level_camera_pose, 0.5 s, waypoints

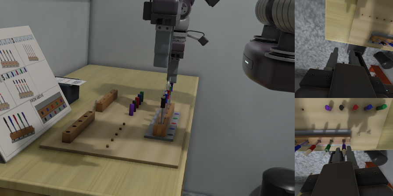R 100 233 1173, 0 100 0, -1 0 100, 19. L 41 113 755, 0 100 0, 17 0 99, 34. Base. Camera 369, 2 25 97, 100 -9 0
R525558543500600500499500600019 L510528439500600500517500599034 B500500500

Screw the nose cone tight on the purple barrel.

R525558543500600500410500543019
